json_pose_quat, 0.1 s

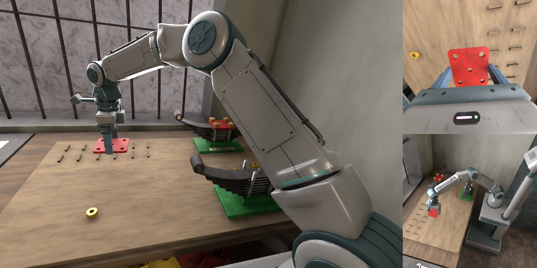R 576 369 124, 0 0 -100, 100 -3 0, 86. Base. Camera -32 256 462, 86 -27 -44, -25 -96 11
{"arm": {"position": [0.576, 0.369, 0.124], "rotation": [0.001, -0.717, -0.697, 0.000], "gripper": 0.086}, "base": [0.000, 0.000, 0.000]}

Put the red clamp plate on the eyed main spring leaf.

{"arm": {"position": [0.557, 0.326, 0.153], "rotation": [0.001, -0.717, -0.697, 0.001], "gripper": 0.074}}
